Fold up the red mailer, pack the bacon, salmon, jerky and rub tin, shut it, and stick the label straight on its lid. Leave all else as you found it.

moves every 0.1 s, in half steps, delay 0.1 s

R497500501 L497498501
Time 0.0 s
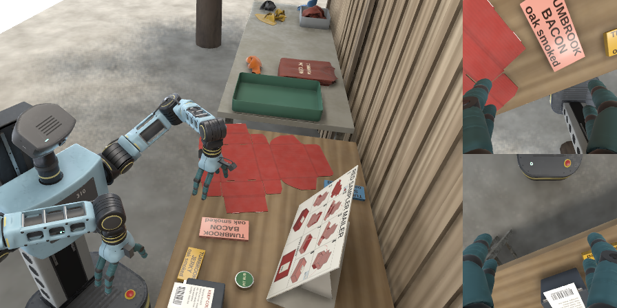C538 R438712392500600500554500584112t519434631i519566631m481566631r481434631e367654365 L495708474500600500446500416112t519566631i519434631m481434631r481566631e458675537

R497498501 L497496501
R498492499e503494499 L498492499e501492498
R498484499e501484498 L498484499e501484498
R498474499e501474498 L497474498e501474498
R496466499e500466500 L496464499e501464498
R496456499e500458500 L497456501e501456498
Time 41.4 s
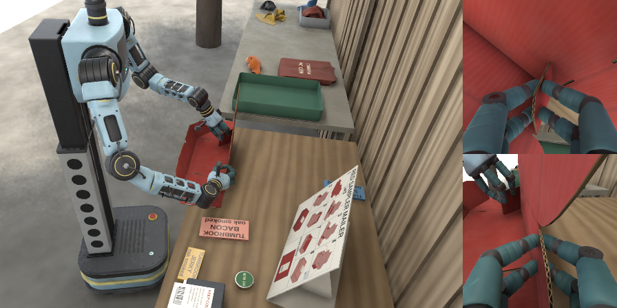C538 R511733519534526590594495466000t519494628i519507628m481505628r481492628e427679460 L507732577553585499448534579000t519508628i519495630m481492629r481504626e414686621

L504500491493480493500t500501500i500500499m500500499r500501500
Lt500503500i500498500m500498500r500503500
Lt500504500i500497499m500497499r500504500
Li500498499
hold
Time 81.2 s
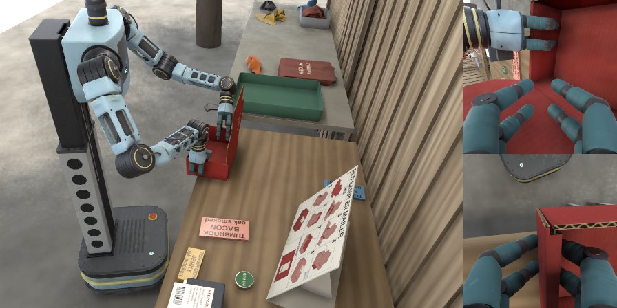C538 R483739523502600509521491597003t519493627i519512629m481513629r481494627e439673457 L506712552494562422506579561018t519519632i519485631m481485631r481518632e439672623

R552498487496492499500 L536528634516508499500
R552498487496494499500 L521524592r500499500
R548500487496494499500
R533500491
hold
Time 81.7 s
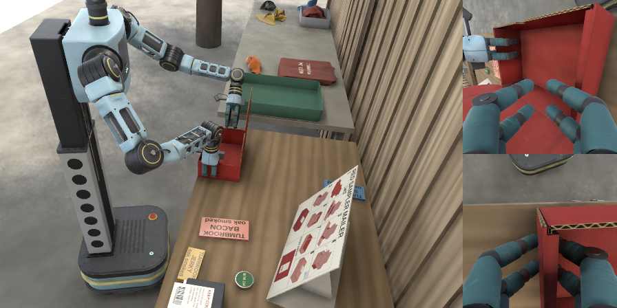C538 R494739521501600506516494599003t519493627i519512629m481513629r481494627e444671461 L514716576490569428510573568014t519515631i519485631m481485631r481516631e444665628

hold
hold
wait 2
Rt500511495i500479489m500478489r500520488 L495500504500498500500
R498492499t500503498i500494497m500493497r500506497 L492500504500496500500
R497458501497498501500t500499500i500501500m500501500r500499500 L491500506
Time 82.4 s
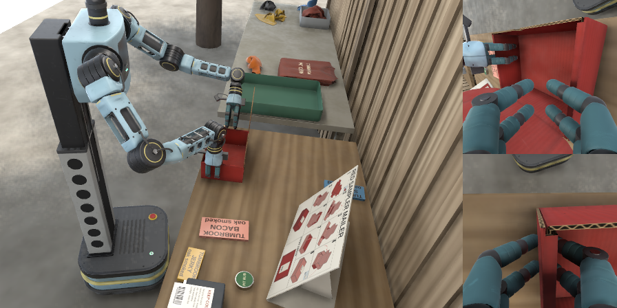C538 R497739520501600505515494599003t519493627i519512629m481513629r481494627e445671461 L514716577491569429510572569014t519515631i519485631m481485631r481515631e444665628

R499420502t500497500i500503500m500503500r500497500
R499392502497498501500t500494500i500505500m500505500r500494500
R500386500500498500500t500495503i500501501m500501501r500496502 L497498501
R504404501517498500500t500503501i500491498m500490498r500507499
R511432502537500496500t500513496i500477491m500476491r500521492
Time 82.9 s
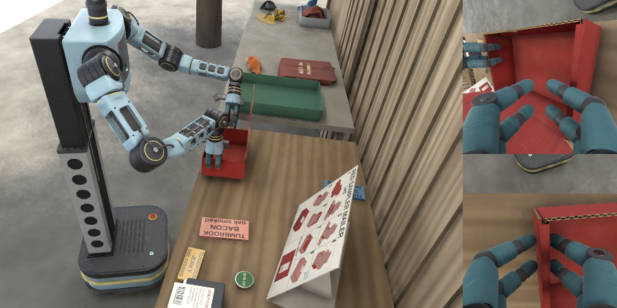C538 R498724520501600504513495599014t519487628i519517629m481518629r481488628e448668459 L513716577492569429509572569014t519515631i519485631m481485631r481515631e443666629

R517454504554500496500t500498502i500500502m500500502r500496503
R519468504563500493500t500493503
R523482506566500492500m500507503
R525498510567500490500r500494501
R528514512567500490500
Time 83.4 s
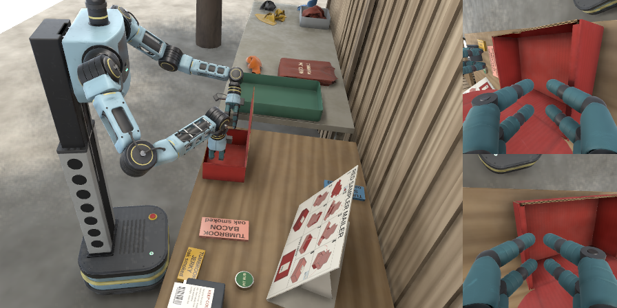C538 R501713522504592539512460591011t519486631i519513630m481514631r481488631e441665450 L513716577492569428509572569014t519515631i519485631m481485631r481515631e443666629

R526524511562502491500 L497500501
R519530508543502493500 L497510501
R509534504 L497522501
R502534501 L497532501
R497536501 L497534501
